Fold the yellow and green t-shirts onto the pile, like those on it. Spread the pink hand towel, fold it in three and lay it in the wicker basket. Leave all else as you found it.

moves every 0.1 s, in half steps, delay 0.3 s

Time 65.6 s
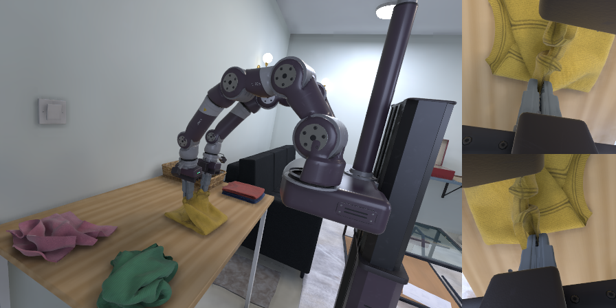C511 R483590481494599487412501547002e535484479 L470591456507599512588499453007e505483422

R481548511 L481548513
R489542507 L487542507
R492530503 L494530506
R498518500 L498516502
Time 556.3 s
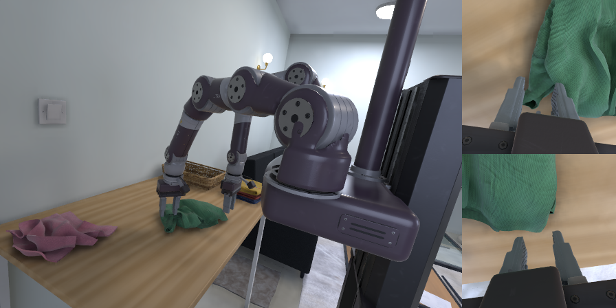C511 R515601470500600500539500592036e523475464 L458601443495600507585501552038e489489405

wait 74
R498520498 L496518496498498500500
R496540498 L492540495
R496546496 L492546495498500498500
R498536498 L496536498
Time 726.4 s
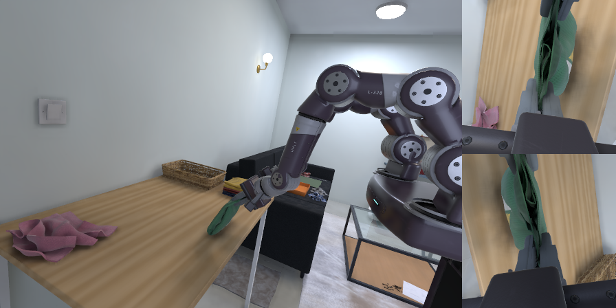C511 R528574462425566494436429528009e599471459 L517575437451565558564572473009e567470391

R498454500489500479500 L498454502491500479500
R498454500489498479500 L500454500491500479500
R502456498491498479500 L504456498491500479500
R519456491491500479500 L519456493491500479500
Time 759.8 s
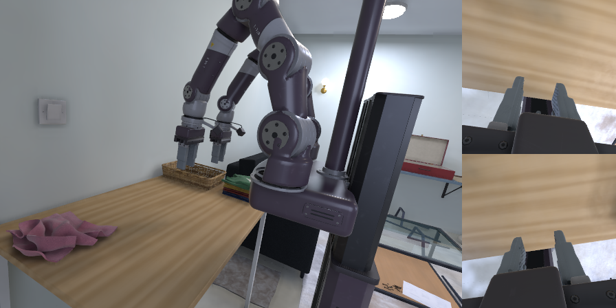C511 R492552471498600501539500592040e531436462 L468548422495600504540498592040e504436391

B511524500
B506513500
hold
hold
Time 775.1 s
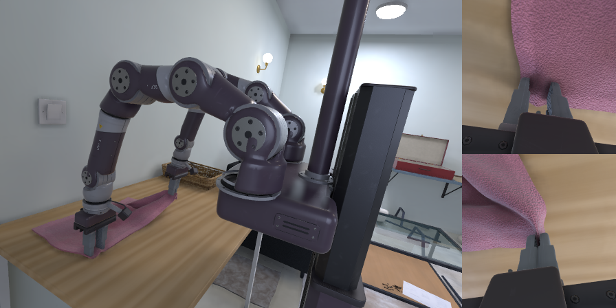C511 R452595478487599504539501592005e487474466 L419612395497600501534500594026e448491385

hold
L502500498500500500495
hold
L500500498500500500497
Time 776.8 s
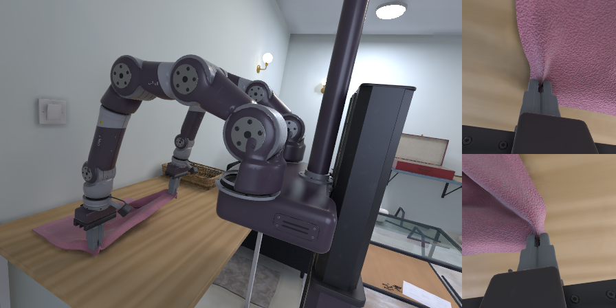C511 R452593479486599505539501592005e488472466 L418607396496600502536500593005e449485384

R497474508502500502500 L493444508502504504500
R487462513504500504500 L483440513503502508500
R479456517 L479438515503500510500
R477454516502500504500 L477438516505500510500
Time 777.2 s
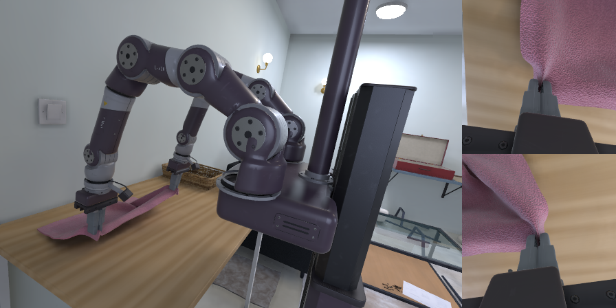C511 R453588480485599505539501592005e490469466 L417595397493600503539500592005e452475384

R477454516502502506500 L477440516505500510500
R477452518504502506500 L477440516505500510500
R477452518504500506500 L479440517505500510500
R477454516504500506500 L477438518505500510500
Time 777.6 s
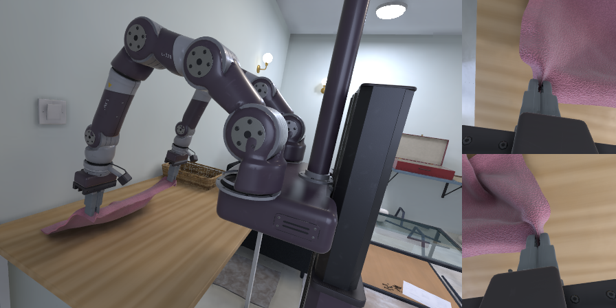C511 R448579483481598506539501592005e493464466 L412582400485599506539500592005e456467383

R477450514503500508500 L477438516505500512500
R481444513503500510500 L481438515505500512500
R483440511505500512500 L485440511505500512500
R485440511505502512500 L485438511505502512500
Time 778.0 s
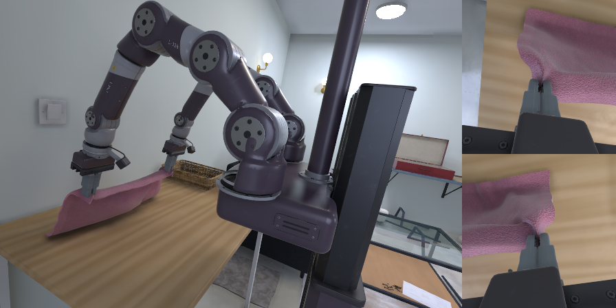C511 R442570487477597509539501592005e496459466 L407570404477597509539500592005e461459382

R483438511505502512500 L483438511505502512500
R483438513505500512500 L481438511507500513500
R483438513507500513500 L483440511507500513500
R483440511505500512500 L483440511505500512500
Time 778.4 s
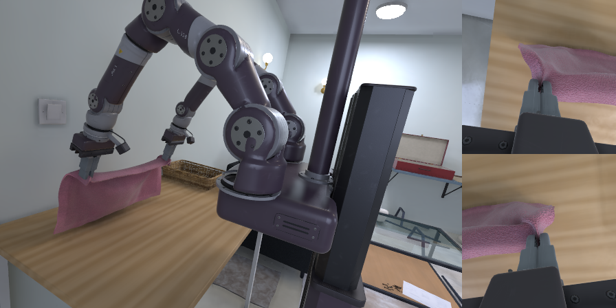C511 R439557489468594512539501592005e501452464 L403557406469594513539500592005e466453380

R483438511505500512500 L483438511505500512500
R485438511505502512500 L483438511507500513500
R489450509505502510500 L489452509505500508500
R494474504 L496474504
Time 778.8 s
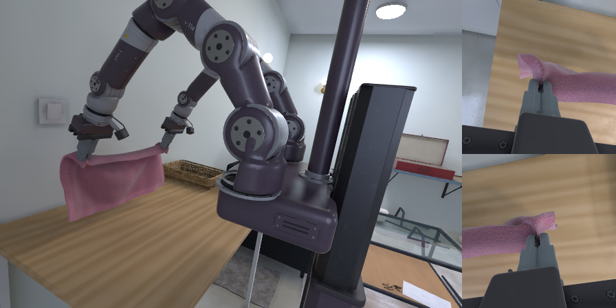C511 R435545492460590515539501592005e507447463 L399545409461590517539500592005e471447378

L500492500500500502500
hold
hold
hold
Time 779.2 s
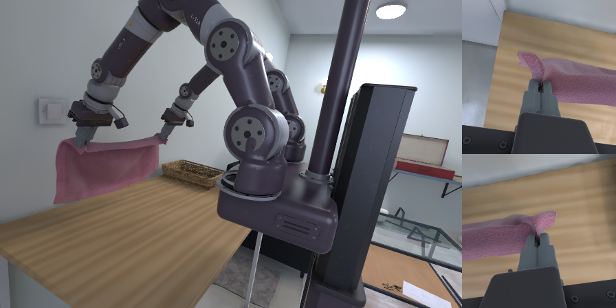C511 R433538493456588518539501592005e509445462 L397539410457588519539500592005e473445377

hold
hold
L502498498
hold
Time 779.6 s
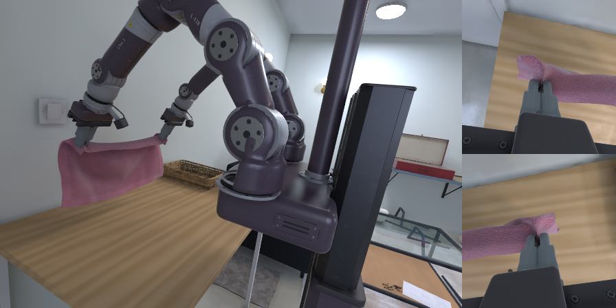C511 R433539493456588518539501592005e509445462 L397539410457588518539500592005e473445377

hold
hold
L504498498
hold
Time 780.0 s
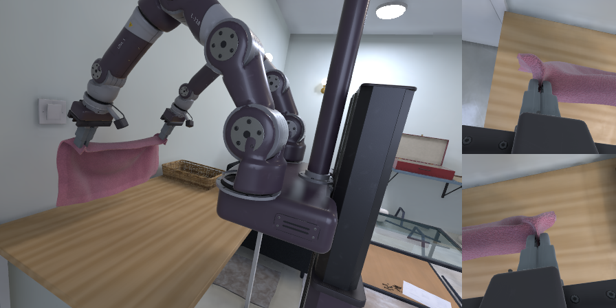C511 R433539493456588518539501592005e509445462 L397539410457588518539500592005e473445377

L502498498
hold
hold
hold
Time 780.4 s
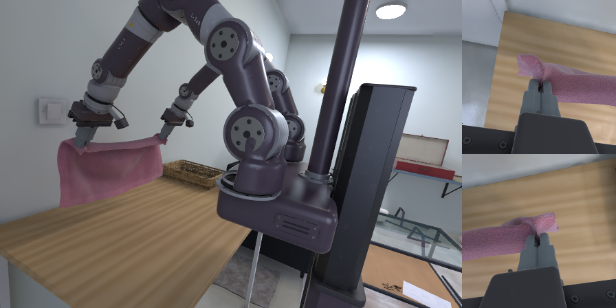C511 R433539493456588518539501592005e509445462 L398539410457588518539500592005e474445377

hold
hold
hold
hold
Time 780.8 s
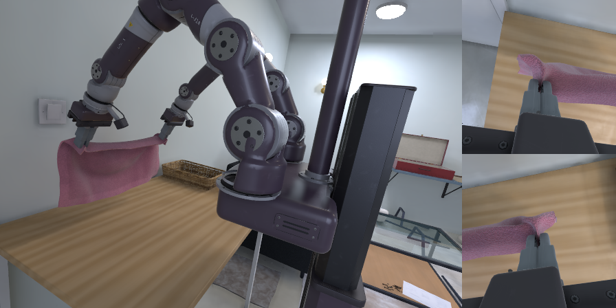C511 R433539493456588518539501592005e509445462 L397539410457588518539500592005e474445377

hold
hold
hold
hold
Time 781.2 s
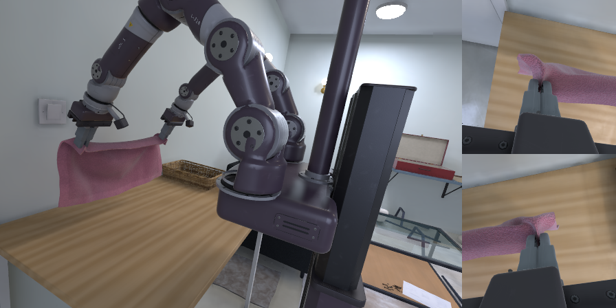C511 R433539493456588518539501592005e509445462 L397539410457588518539500592005e474445377

B495494500
B486484500
B476472501
B468463501
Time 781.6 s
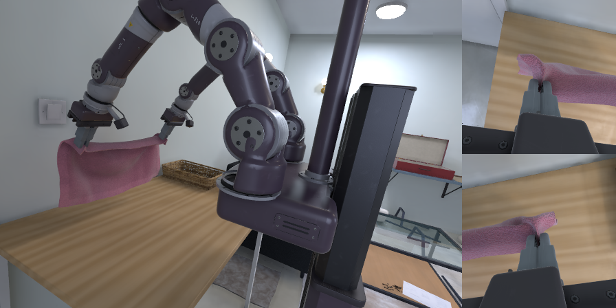C511 R433539493457588518539501592005e510445462 L398539410457588519539500592005e474445377

B463457501
B462456500
B466460501
B473468501
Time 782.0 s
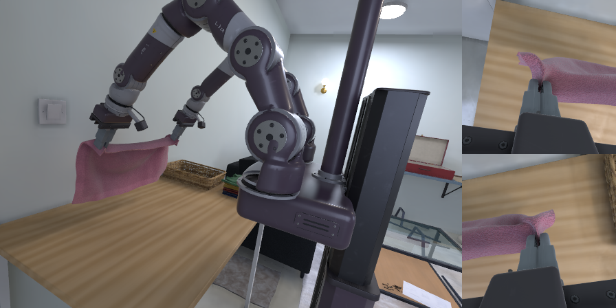C511 R450539501456588518539501592005e527444470 L415539418457588518539500592005e492444385

B483479500
hold
hold
hold
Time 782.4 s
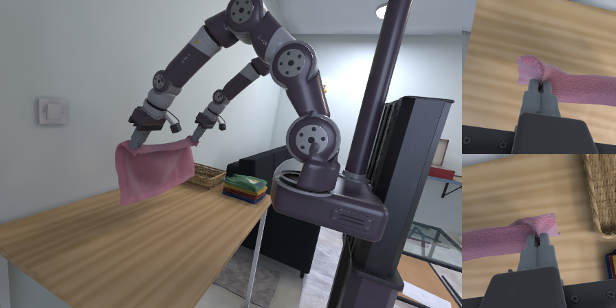C511 R467538510456588517539502592005e542445479 L432538426456588518539500592005e507445393

hold
hold
hold
hold
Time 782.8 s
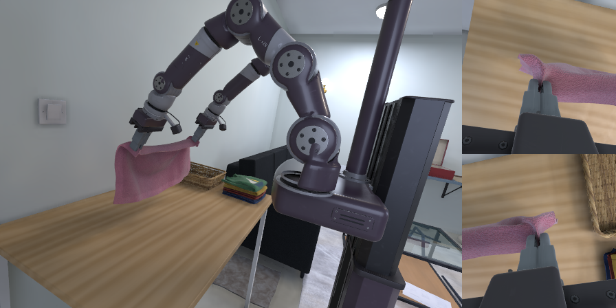C511 R465539509457588518539501592005e542445479 L430539425457588518539500592005e507445394

hold
hold
hold
hold
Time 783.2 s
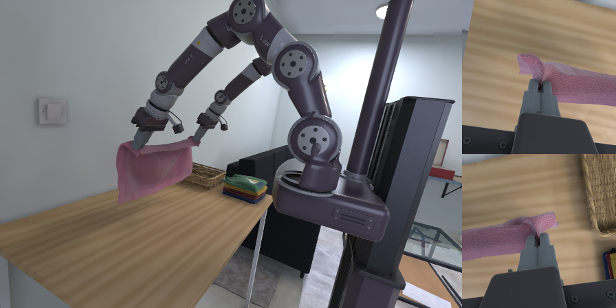C511 R466539509456588517539501592005e542445479 L431539426457588518539500592005e507445394

hold
hold
hold
hold
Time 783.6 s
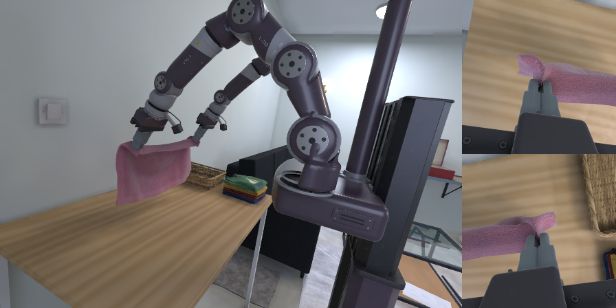C511 R466539509456588517539501592005e542445479 L431539426457588518539500592005e507445394

hold
hold
hold
hold
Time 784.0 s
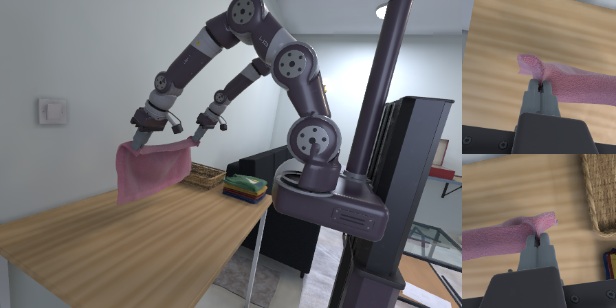C511 R466539509456588517539501592005e542445479 L431539426457588518539500592005e507445394

hold
hold
hold
hold
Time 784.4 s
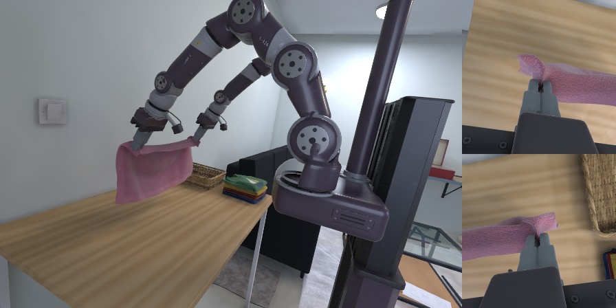C511 R466539509456588517539501592005e542445479 L431539426457588518539500592005e507445394

hold
hold
hold
hold
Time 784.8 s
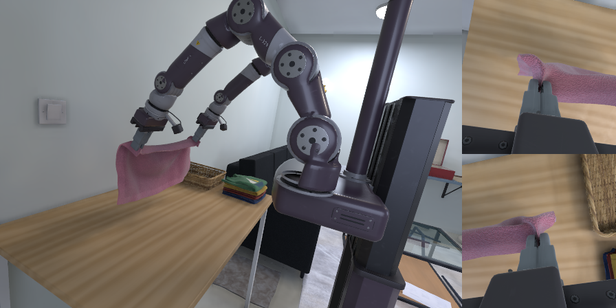C511 R466539509456588517539501592005e542445479 L431539426457588518539500592005e507445394

hold
hold
hold
hold
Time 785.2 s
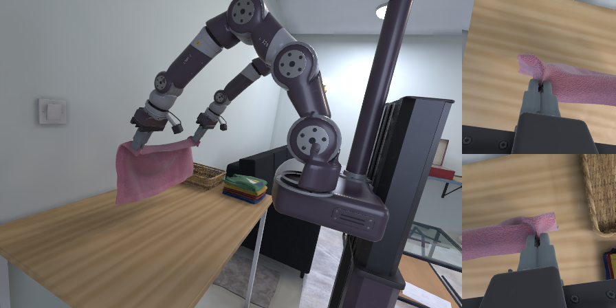C511 R466539509456588517539501592005e542445479 L431539426457588518539500592005e507445394

hold
hold
hold
hold
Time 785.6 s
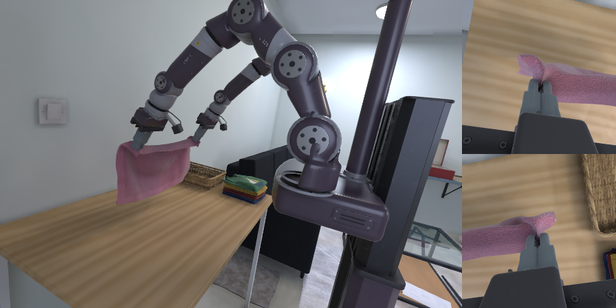C511 R466539509456588517539501592005e542445479 L431539426457588518539500592005e507445394

hold
hold
hold
hold
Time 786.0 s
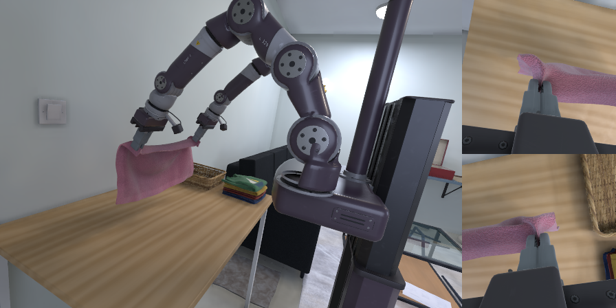C511 R466539509456588517539501592005e542445479 L431539426457588518539500592005e507445394

hold
hold
hold
hold
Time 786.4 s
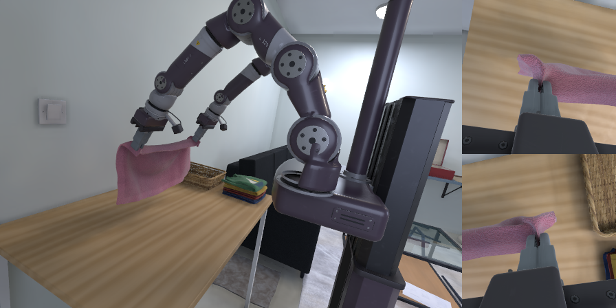C511 R466539509456588517539501592005e542445479 L431539426457588518539500592005e507445394

hold
hold
hold
hold
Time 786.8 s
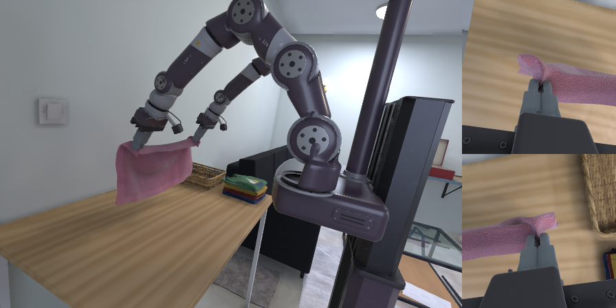C511 R466539509456588517539501592005e542445479 L431539426457588518539500592005e507445394

hold
hold
hold
hold
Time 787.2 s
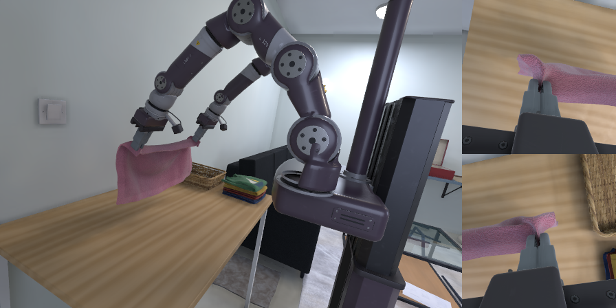C511 R466539509456588517539501592005e542445479 L431539426457588518539500592005e507445394

hold
hold
R502500500 L502500500
R498514502 L496514502
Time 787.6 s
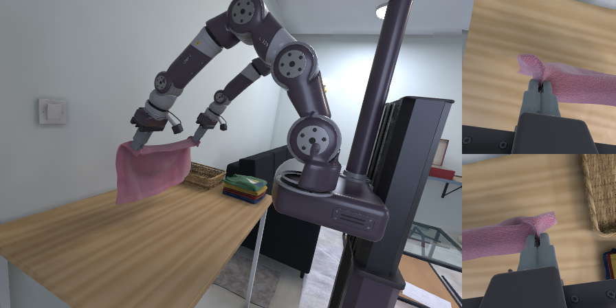C511 R466539509456588517539501592005e542445479 L431539426457588518539500592005e507445394

R492530505 L488528503
R487536507 L486536505
R490536505 L488534505
R504536498500500500500 L502534498
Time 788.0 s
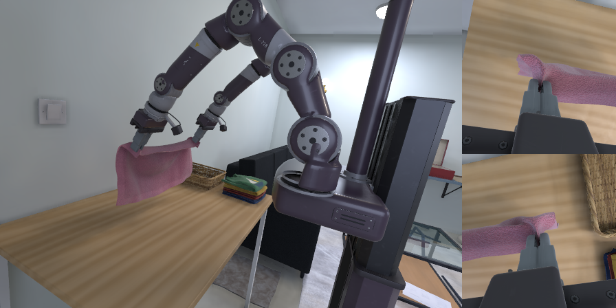C511 R465542510456588517539501592005e540447480 L430542426457588518539500592005e505447395

R519536493 L517534493500500500500
R525534490500500498500 L525536490500500498500
R527534490 L529538488
R531538486498502498500 L531538486498500498500
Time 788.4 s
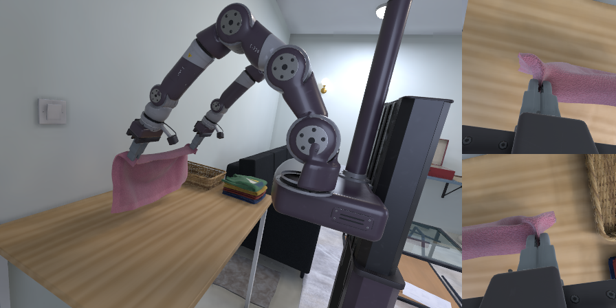C511 R465550510457589517539501592005e537450481 L429550426457588518539500592005e502451396

R539538485498502496500 L537536483498500496500
R543536483498500496500 L541536481498500496500
R543536483498500496500 L543536481498500496500
R543538483498500496500 L543536481498500496500
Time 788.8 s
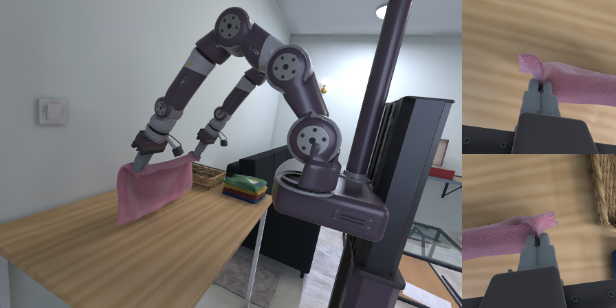C511 R471558507459589517539501592005e536452481 L436558424459589518539500592005e501452396

R543536483498500496500 L541536481498500496500
R543536483498500496500 L541538483498500496500
R541536483498502496500 L541538481498500496500
R541536483498502496500 L541536481498500496500
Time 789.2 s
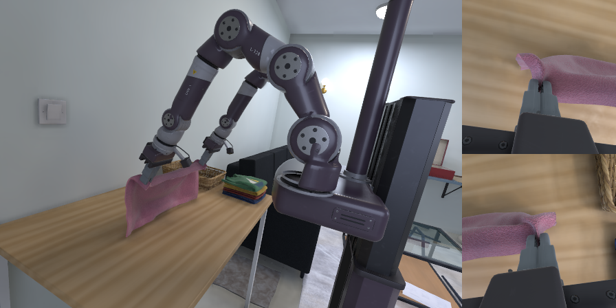C511 R480566504461591515539501592005e535454481 L444566420461591516539500592005e501454396

R543538483498500496500 L541536481498500496500
R543538483498500496500 L543536481
R543538485 L543536481498500496500
R543538483498500496500 L543538481498500496500
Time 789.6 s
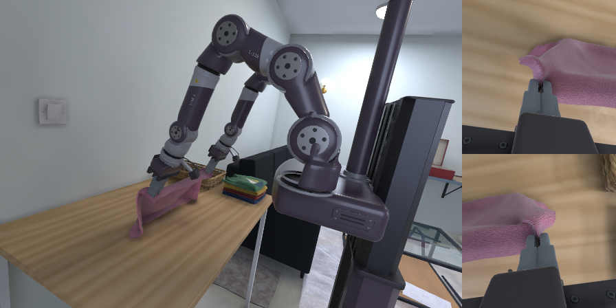C511 R488574500464592514539501592005e534457482 L453574417464592515539500592005e499457397

R545538481498500494500 L543540481496500494500
R545540481499500492500 L544540479496500494500
R545540481498502494500 L546540479496500494500
R545540481496502494500 L546540479498500494500
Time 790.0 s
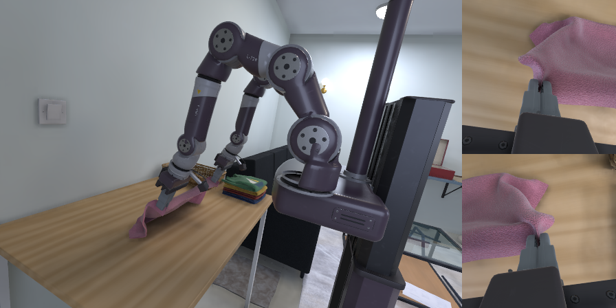C511 R497583496466593513539501592005e532461482 L461582413467593514539500592005e498461398

R547540481496500494500 L546540479498500494500
R545540481498500494500 L544538479496500494500
R547540481498500494500 L546540479496500494500
R545538481498500494500 L546540479496500494500
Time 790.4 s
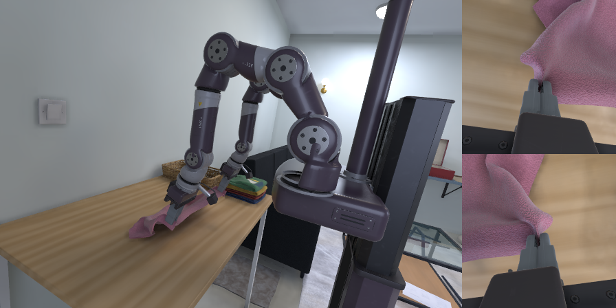C511 R506591493471595511539502592005e529467483 L471591409472595513539499592005e495467399

R545538481496500494500 L543538481496500494500
R539532485497502492500 L537532483497500492500
R531526488497502490500 L531526486497500490500
R527524488497500488500 L527522488495500490500
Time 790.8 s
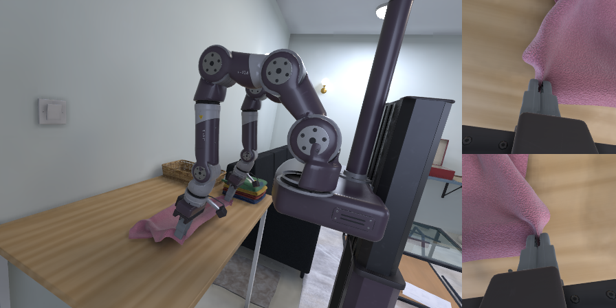C511 R515600489475596509539501592005e526475484 L480600405476597510539500592005e493474400

R525522490497500488500 L525524488495500490500
R519524493495500486500 L519524491493500487500
R510526495493500483500 L510524495493500485500
R504524498495502486500 L504522498495500486500
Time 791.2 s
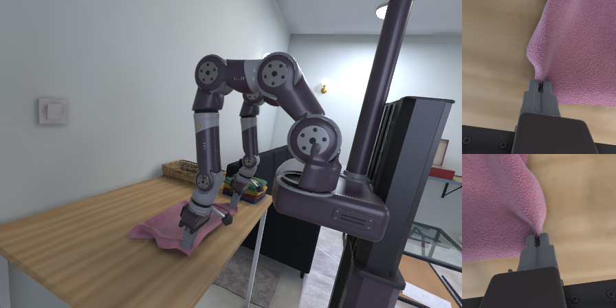C511 R520605486482598507539501592005e525479484 L485605403482598508539500592005e491478400

R502518500497502490500 L502520498495500490500
R504512500 L502512498
hold
L502498500500500500500
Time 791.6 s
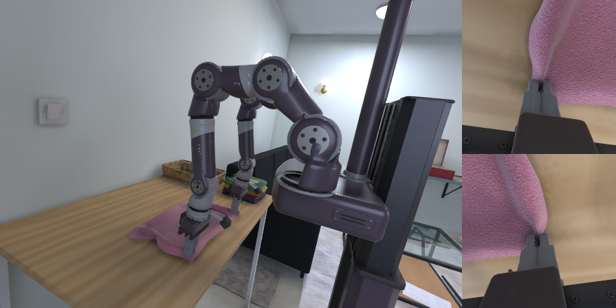C511 R522610485493600503539500592005e522483485 L487611402493600503539500592005e489483402

hold
hold
hold
R502502500 L500502498
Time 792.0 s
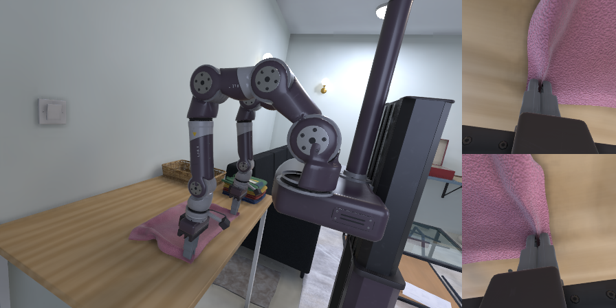C511 R522611486493600502539500592005e522484485 L487611402494600503539500592005e489484402

R502506502 L500504498
L500504498
hold
hold
hold
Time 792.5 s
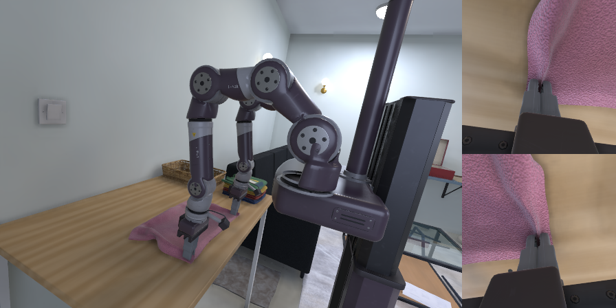C511 R522612486493600502539501592005e522485485 L487612402494600503539500592005e488485402

R506502506500500500529 L499498492500500500530
R507502513 L495498486
R509502517502500498500 L493498483
R509500517 L493498483
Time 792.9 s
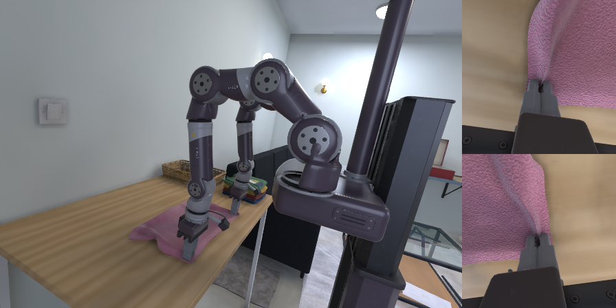C511 R522612486493600502539501592019e522485486 L486612401494600503539500592007e488485401

R507500513 L495498488
R505498508 L498496494
R504484504 L500484498
R502466502 L502466498
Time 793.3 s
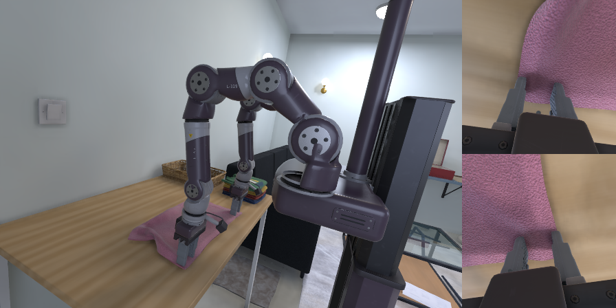C511 R524612489494600503539500592034e523485489 L485612398494600503539500592035e487484398

R500448498 L504446500
R498434494 L504434502
R492428493 L501428508
R488432493 L499432514
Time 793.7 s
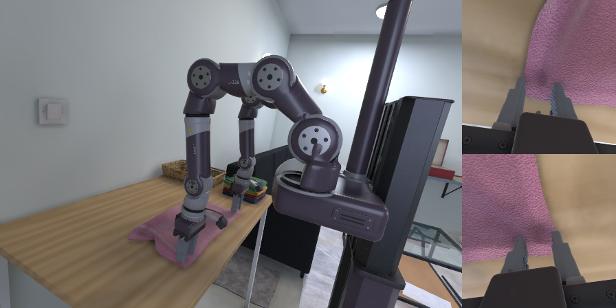C511 R524606490494600503539500592034e526479488 L485606398494600503539500592035e489478397

R492456495 L499456512
hold
R500498498
hold
